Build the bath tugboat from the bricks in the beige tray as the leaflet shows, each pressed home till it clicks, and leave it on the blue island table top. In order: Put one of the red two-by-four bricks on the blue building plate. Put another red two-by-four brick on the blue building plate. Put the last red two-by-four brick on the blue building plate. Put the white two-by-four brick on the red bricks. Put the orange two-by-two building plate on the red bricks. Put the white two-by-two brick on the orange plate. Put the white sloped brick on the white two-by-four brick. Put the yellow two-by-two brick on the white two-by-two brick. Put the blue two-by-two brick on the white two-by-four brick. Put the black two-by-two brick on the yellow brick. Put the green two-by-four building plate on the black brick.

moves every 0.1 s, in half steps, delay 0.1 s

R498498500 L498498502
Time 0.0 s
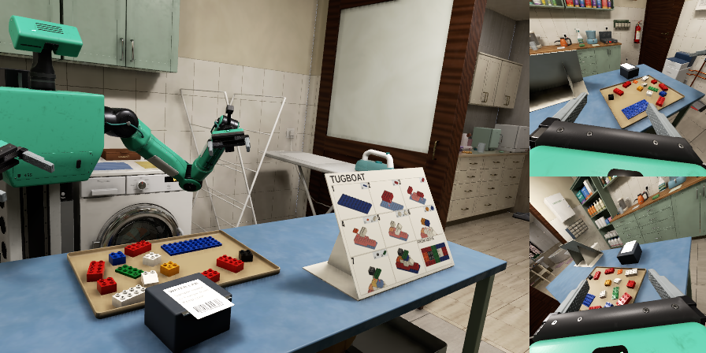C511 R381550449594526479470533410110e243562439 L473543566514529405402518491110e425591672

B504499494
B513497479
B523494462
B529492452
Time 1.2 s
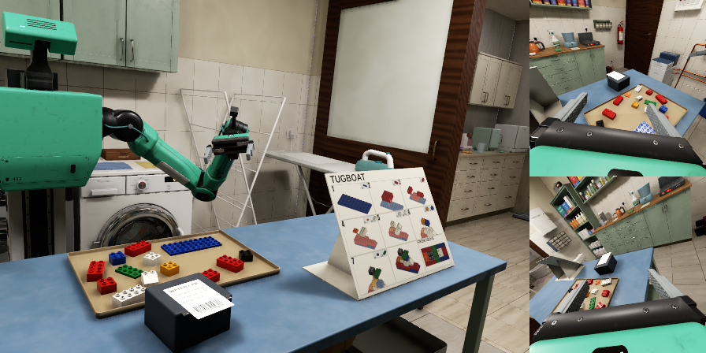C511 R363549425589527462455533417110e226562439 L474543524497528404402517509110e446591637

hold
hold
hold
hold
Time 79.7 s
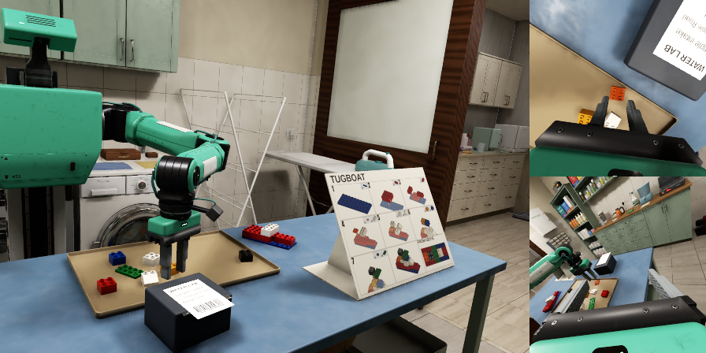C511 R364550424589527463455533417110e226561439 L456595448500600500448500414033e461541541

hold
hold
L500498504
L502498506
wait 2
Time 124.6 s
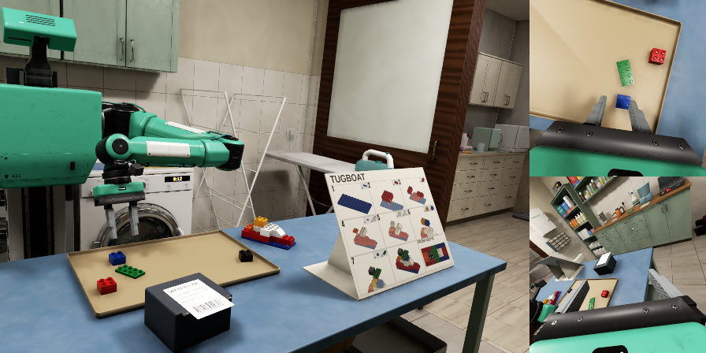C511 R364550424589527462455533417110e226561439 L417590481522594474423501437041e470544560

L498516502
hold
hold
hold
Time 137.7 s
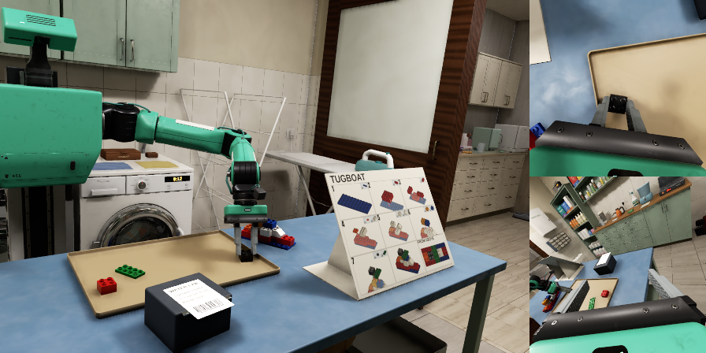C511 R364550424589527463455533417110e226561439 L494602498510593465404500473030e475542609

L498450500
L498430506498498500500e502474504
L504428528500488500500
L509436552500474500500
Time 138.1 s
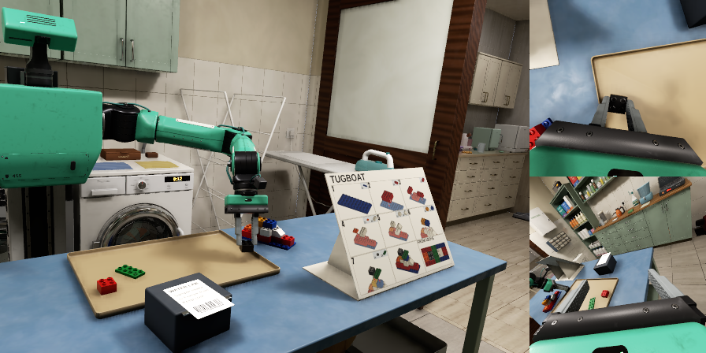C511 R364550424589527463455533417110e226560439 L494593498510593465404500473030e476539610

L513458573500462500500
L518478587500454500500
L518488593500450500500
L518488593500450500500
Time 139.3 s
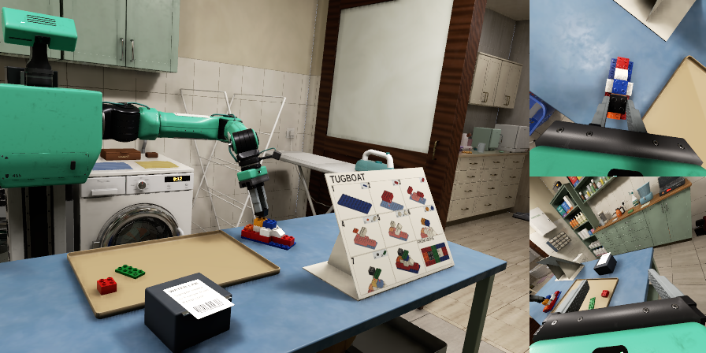C511 R364550425589527463455533417110e226561439 L503584543532593483454500411030e465531643

hold
hold
hold
hold
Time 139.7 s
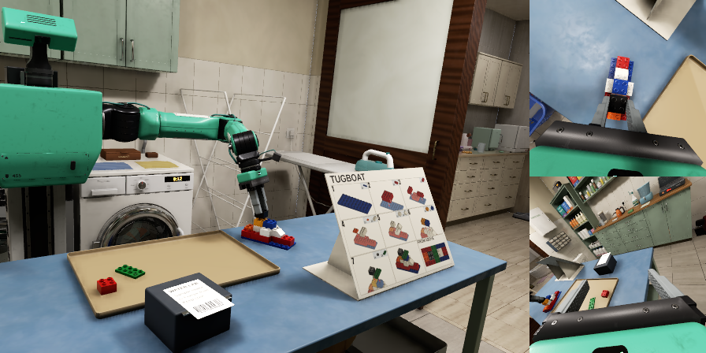C511 R364550424589527463455533417110e226561439 L503585543532593483454500411030e465531643

hold
hold
hold
L498496498
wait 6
L498500500
L496502500502500500500
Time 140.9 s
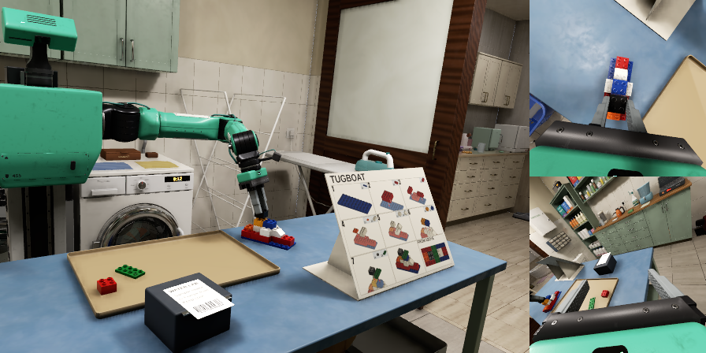C511 R364550424589527463455533417110e226561439 L503585542532593483454500411030e465531642

L496502500
L498502500
L498504502
L498506502
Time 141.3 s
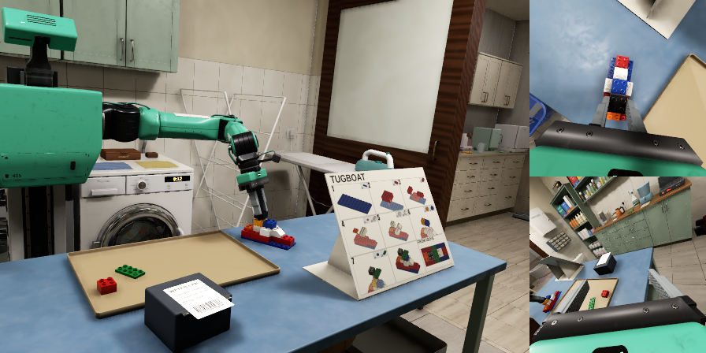C511 R364550424589527463455533417110e226561439 L503586542532593484454501411030e465531642

L498508502
L498514502
L498514502500500502500
L498512502
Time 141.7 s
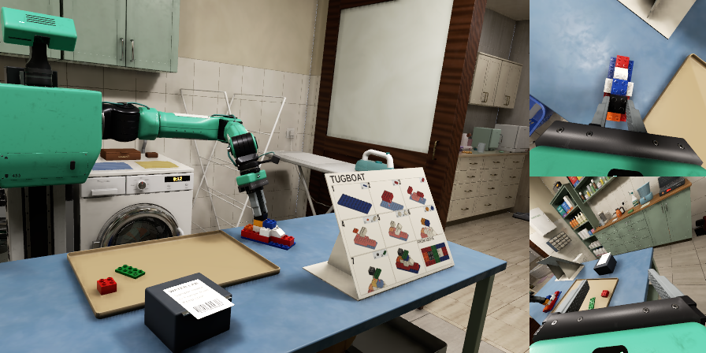C511 R364550424589527463455533417110e226560439 L502587542533593483454500411030e465532642

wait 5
L498504500
L496500500502500502511
L496498500
L496498500500500502500
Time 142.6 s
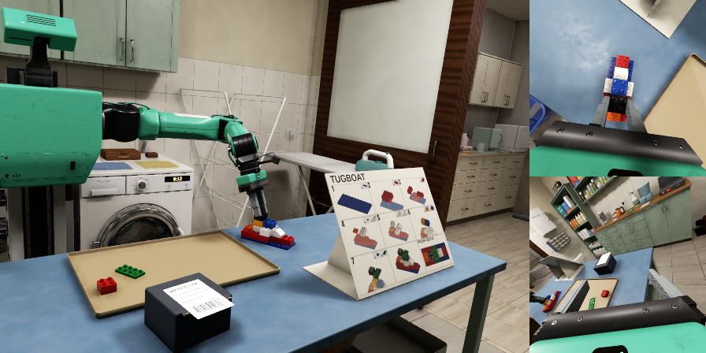C511 R364550424589527463455533417110e226561439 L502587542532593484454501411031e465532642

hold
L498494500
L498484500
L498468500500500500533
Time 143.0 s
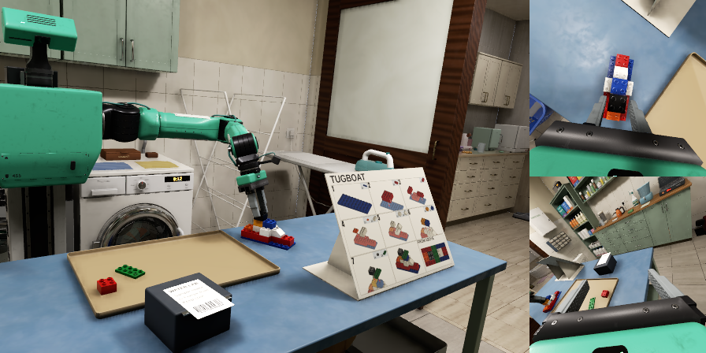C511 R364549425589527463455533417110e226561439 L502587542531594484454500411041e466532641

L492444495500504500500
L479430483500510500500
L455454457502524502500
L434490432504538504500e525502452
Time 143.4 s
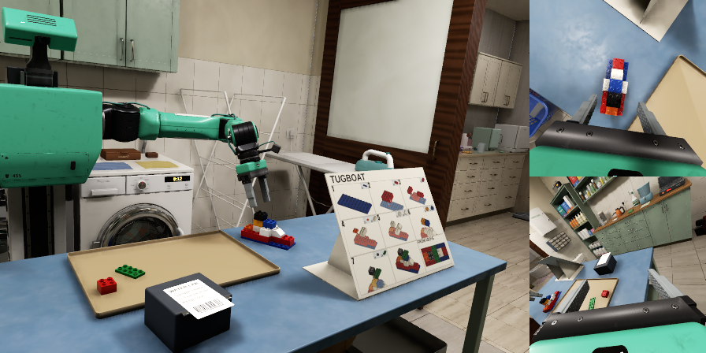C511 R364550425589527463455533417110e226561439 L500577540531594483451500413074e466531641

L421510419504546504500e526504442
L419514419502548504500e526506434
L419516421502546504500
L421514421504546504500
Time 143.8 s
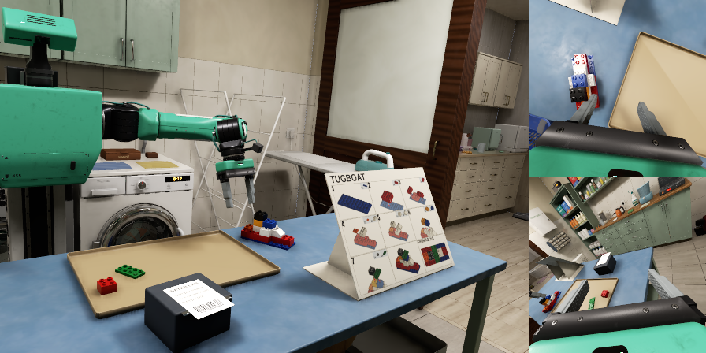C511 R364550424589527463455533417110e226561439 L485577524522595477426501433074e471532629

L419514423504546504500
L419514423504546502500
L421514423504546502500
L421514423504546502500
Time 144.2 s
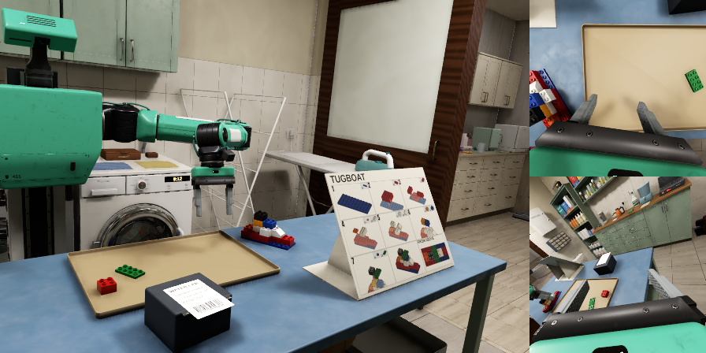C511 R364550424589527462455533417110e226561439 L468580507511596475407501462074e476535612

L421514425504546502500e506508403
L421514425504546502500
L421514425504546500500
L421514425504546500500
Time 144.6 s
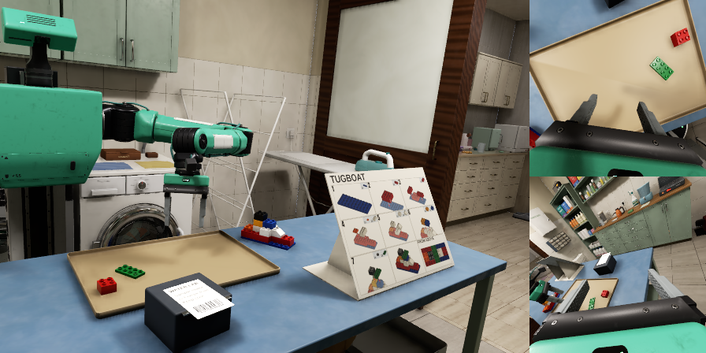C511 R364549424589527462455533417110e226560439 L451584490501597476400501497074e477537591

L421514425506546500500
L423516427506544500500
L434524436504538500500
L447534449502532500500
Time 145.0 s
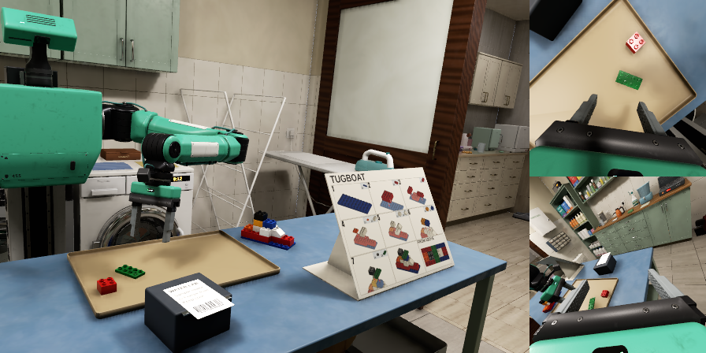C511 R364550424589527462455533417110e226561439 L434588473494598482405500531074e473540568

L470536474500518500500e486512463
L490530493
L500514502
hold
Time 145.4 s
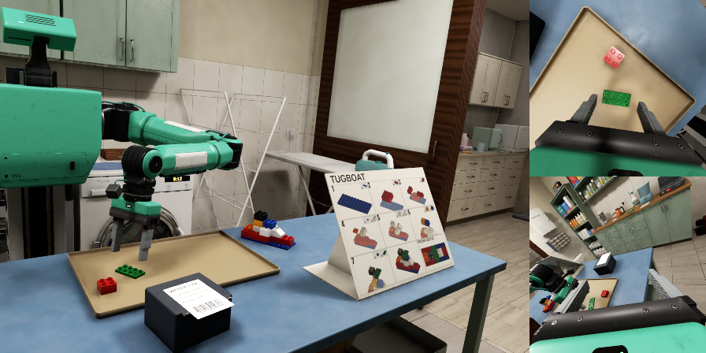C511 R364550424589527463455533417110e226560439 L426595466492598484411500545074e470542559

hold
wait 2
L500500504
L502500506
hold
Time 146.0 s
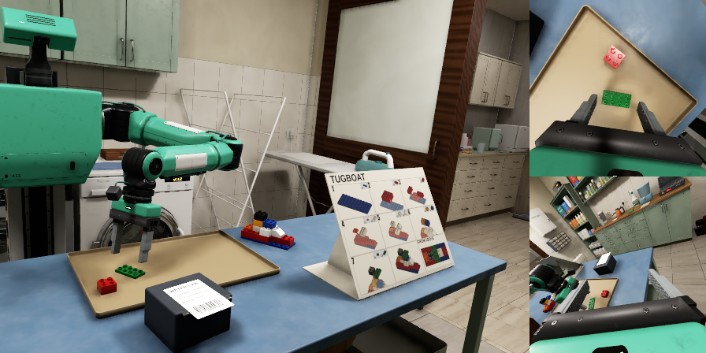C511 R364550424589527463455533417110e226560439 L426596466492598484410500544074e470543559

hold
hold
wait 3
L500508502
L500520502
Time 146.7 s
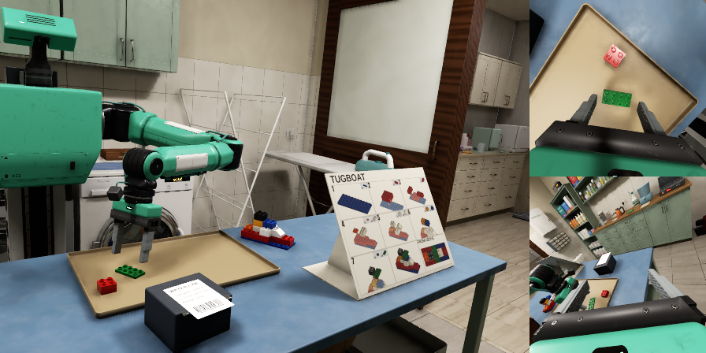C511 R364550424589527463455533417110e226560439 L427596466492598484410500544074e470543560

L500530502
L500534502
L500530502
L500520502
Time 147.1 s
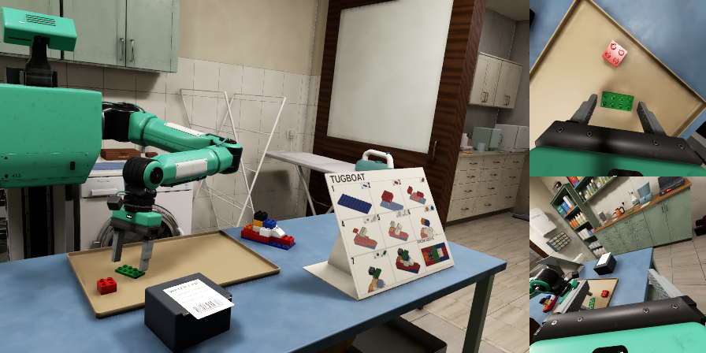C511 R364550424589527463455533417110e226560439 L427602466492598484410500544074e470546560

L500510502
L500502502498502498460
L500498502498502498460
L500496502500500500460
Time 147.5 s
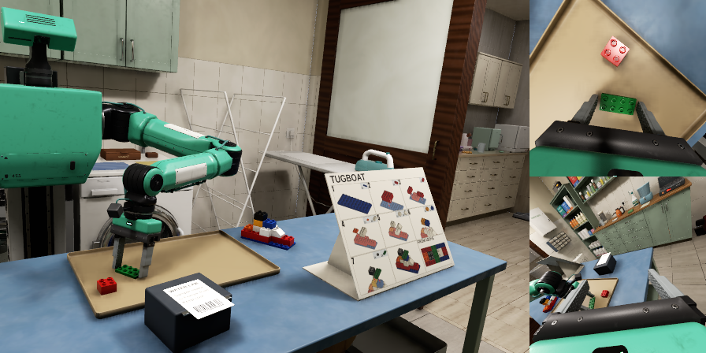C511 R364550424589527463455533417110e226560439 L427605466492598484411500545063e470547560

L500496502500500500490
L500496502500500500490
L500486502500500500490
L500472502
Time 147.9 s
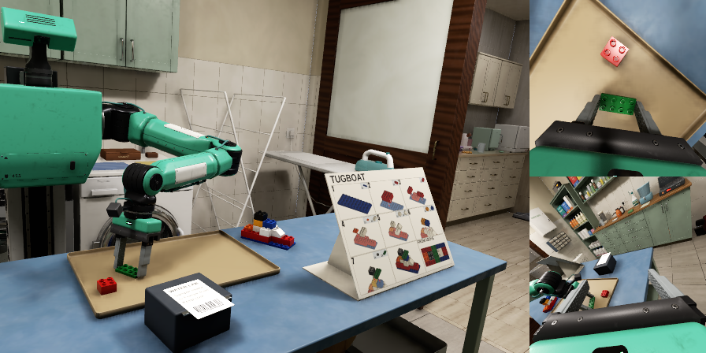C511 R364550424589527463455533417110e226560439 L427605466492598484411500545063e470547560

L498446502
L504428508500496500500
L526430526500486500500
L551446547500474500500
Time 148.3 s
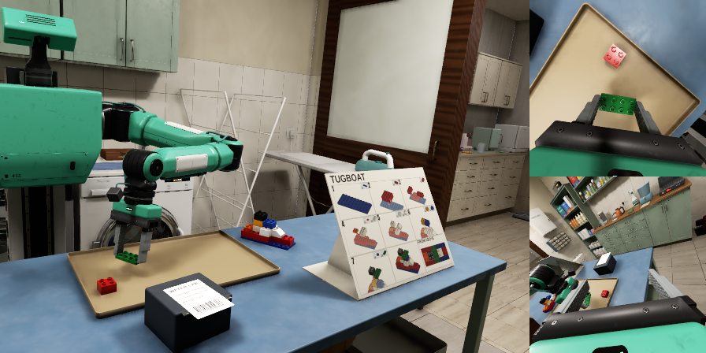C511 R364550424589527463455533417110e226560439 L427594467493598483410501544063e470542560

L570466562500464500500
L576482567500458502500
L579488571500456502500
L579490571500458500500
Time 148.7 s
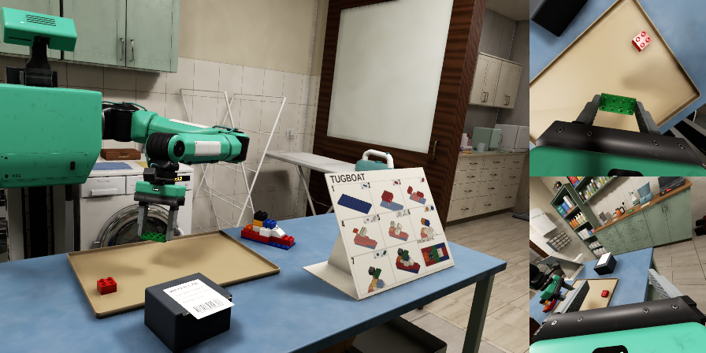C511 R364550424589527463455533417110e226560439 L441586478496598482402500520063e475539575

L579490571500458498500e509484582
L581490571502458500500
L579488569502458500500
L579488569500456500500
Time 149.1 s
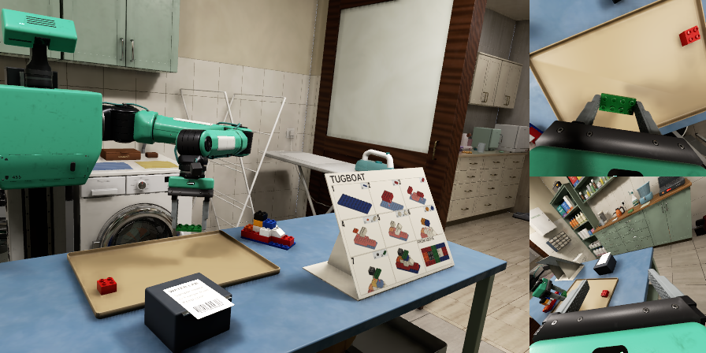C511 R364550424589527463455533417110e226561439 L458584493502598482401500488063e477536594

L577490571500458500500
L579490571500458500500
L579488571500458500500
L579488571500458500500e489484555
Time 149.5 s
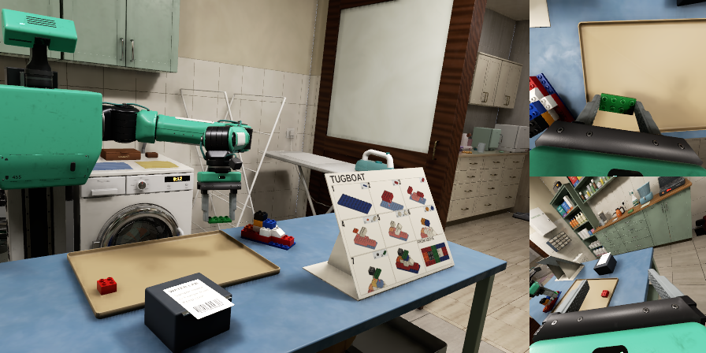C511 R364550424589527463455533417110e226561439 L476582508508598483410500457063e476535610

L577488571500458500500
L577488571500456500500
L577490571502456500500
L577490569502458498500
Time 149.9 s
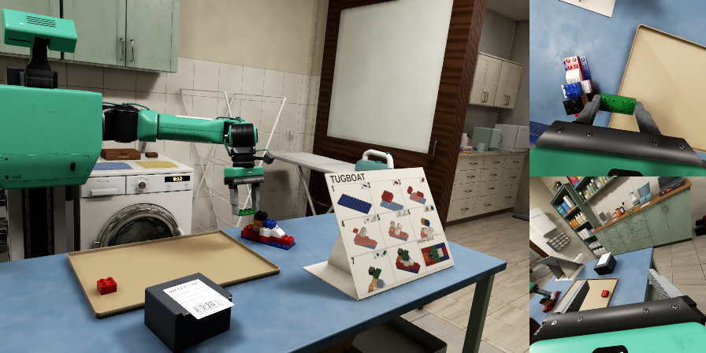C511 R364550424589527463455533417110e226561439 L493580523512598486428499430063e473532623

L570494564500462498500
L560502556500466500500
L534514534500480500500
L511520513
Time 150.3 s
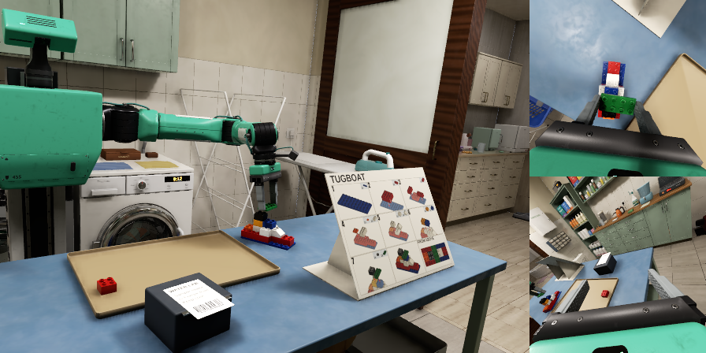C511 R364550425589527463455533417110e226561439 L508580537515598491452499412063e471532630

L500514502
hold
hold
hold
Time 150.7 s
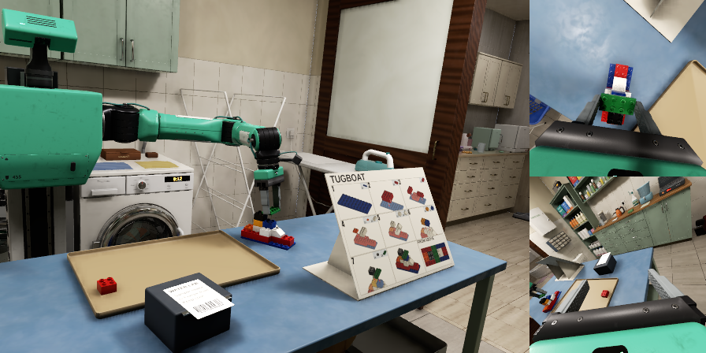C511 R364550424589527463455533417110e226561439 L510583539516598491454500411063e470533631

hold
hold
L496496498
hold
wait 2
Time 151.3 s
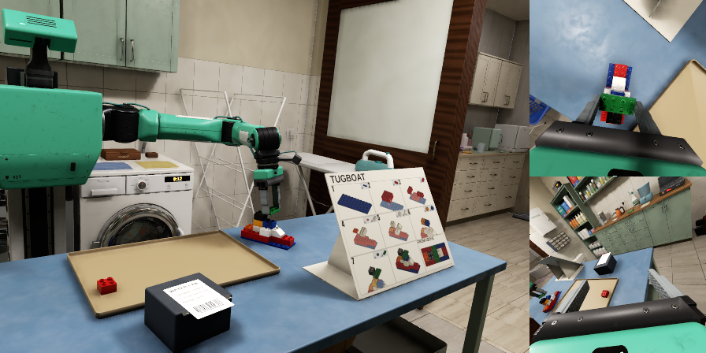C511 R364550424589527463455533417110e226561439 L510583538516598491454500411063e471533631

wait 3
L498502500500498498500
L500508500
L500516500
L498522502
L496518502
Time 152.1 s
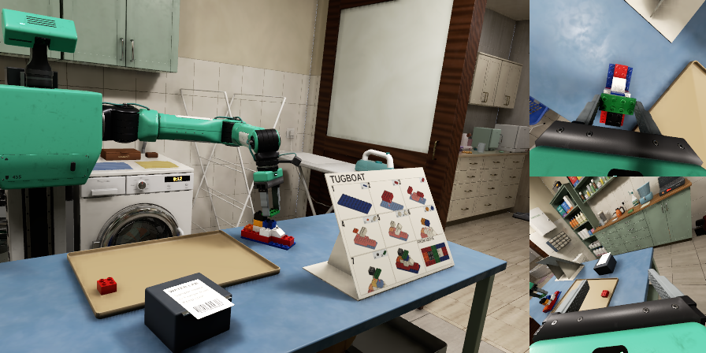C511 R364550424589527463455533417110e226561439 L510585538517598491455500411063e471533631

L494512502
L496506502
L498504502
L498504502
